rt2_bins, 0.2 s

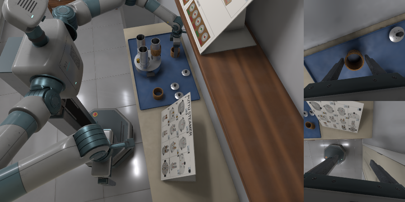R 370 -475 474, 0 0 -100, 0 -100 0, 128. L 674 411 40, 0 1 -100, -2 -100 -1, 84. Base. Camera 531 -618 1209, -3 47 -88, 100 -1 -4

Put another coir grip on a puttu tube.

0 128 128 128 128 128 128 0 128 128 127 128 128 128 146 128 128 128
